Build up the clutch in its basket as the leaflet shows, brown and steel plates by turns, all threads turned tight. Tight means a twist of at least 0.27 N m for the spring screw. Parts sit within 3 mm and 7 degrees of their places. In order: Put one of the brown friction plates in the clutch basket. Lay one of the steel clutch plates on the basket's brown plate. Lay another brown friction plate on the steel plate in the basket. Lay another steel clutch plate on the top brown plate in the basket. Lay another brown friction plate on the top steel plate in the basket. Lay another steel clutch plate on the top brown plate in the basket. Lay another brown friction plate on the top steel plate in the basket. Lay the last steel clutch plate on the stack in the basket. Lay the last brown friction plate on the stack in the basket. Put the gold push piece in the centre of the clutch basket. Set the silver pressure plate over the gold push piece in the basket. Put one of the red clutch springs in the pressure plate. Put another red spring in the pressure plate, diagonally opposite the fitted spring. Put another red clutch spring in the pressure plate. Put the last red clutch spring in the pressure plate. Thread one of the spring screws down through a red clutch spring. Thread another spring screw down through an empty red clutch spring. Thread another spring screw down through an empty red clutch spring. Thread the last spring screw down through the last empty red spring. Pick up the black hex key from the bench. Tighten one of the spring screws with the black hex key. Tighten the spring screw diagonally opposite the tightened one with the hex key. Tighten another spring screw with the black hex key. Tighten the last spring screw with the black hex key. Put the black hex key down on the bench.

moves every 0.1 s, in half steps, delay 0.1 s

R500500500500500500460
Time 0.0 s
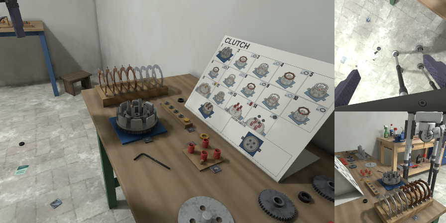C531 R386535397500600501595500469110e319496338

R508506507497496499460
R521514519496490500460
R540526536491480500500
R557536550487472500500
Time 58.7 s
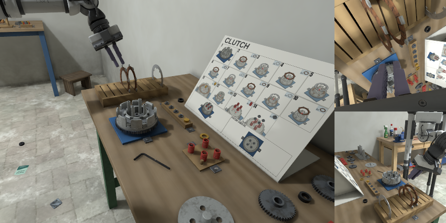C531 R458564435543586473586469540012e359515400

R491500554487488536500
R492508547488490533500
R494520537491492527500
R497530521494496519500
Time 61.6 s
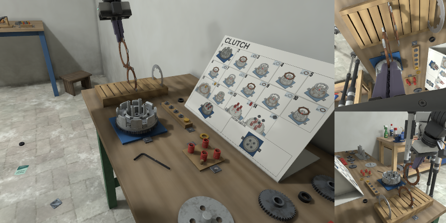C531 R458543441526592470588490546002e371499403

R515484450511510465500
R514496448513510464500
R514502448513510464500
R513508446513512464500e434548471
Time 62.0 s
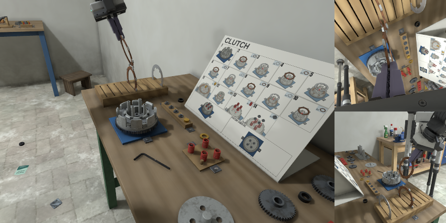C531 R461542431546586476586465538002e357506398

R511512447511512465500
R511516447511512465500
R512520449511510465500
R513524446513510464500
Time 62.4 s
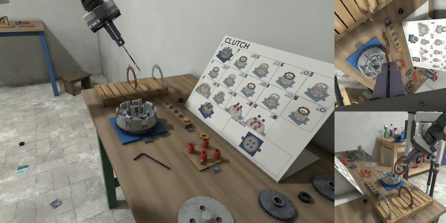C531 R464544420564574479577442527002e346518392

R513526446513510464500
R511528447513512464500e462592461
R511532447511512465500e470594459
R510538445511512465500e477602454
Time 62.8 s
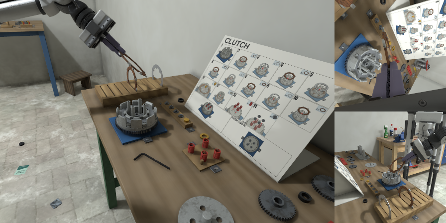C531 R466550409579558479561422516002e339536384

R510542445511510465500
R509546446513510464500
R508552445513510464500
R510562444513512464500
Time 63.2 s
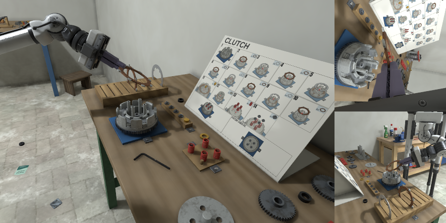C531 R468559399590539478540409505002e337560372

R510568444512512467500e516614411
R508560453511510472500e517588422
R503546467508506480500
R503526483504504489500
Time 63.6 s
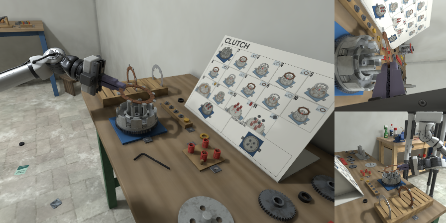C531 R470570389594522474521402496002e340580356

hold
R499502498
hold
R500500500
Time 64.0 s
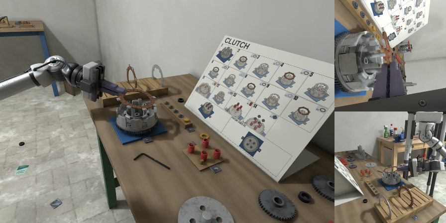C531 R470572388594520473520402495002e341581354

R500504500
R500514500
R500524500
R500530500
